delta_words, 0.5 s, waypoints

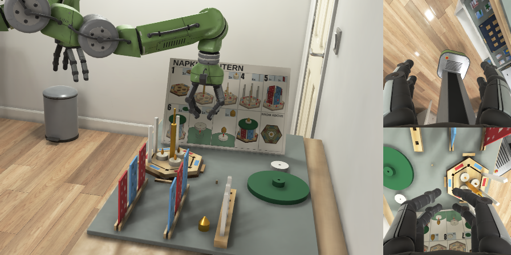R 67 453 1251, 0 100 0, -99 0 16, 21, tips 18 -18 146, 18 18 146, -18 19 147, -18 -19 147. L -385 436 1523, 0 100 0, 66 0 -75, 126, tips 18 74 147, 18 -74 147, -18 -74 147, -18 74 147. Base. Camera 657, 3 37 93, 100 -7 0

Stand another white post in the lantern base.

R right 69 down 12 near 194 ccw 2 open 1i500500500m500500500r500500500 L right 0 tipaway 0 B500500500
